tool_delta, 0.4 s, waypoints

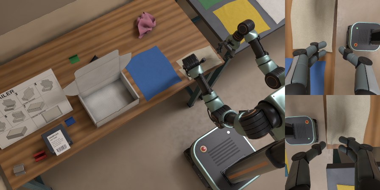R 571 1591 912, -27 94 -18, -54 0 84, 30, tips 0 -24 145, 12 23 146, -12 23 146. L 397 1597 783, 30 93 19, 54 0 -84, 29, tips 0 24 146, 12 -22 147, -12 -23 146. Base. Camera 2476, 6 93 37, 100 -6 0

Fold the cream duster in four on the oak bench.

R501531503500495500474t500512497i500491498m500491498 L500461502500495499476t500490497i500508498m500508499
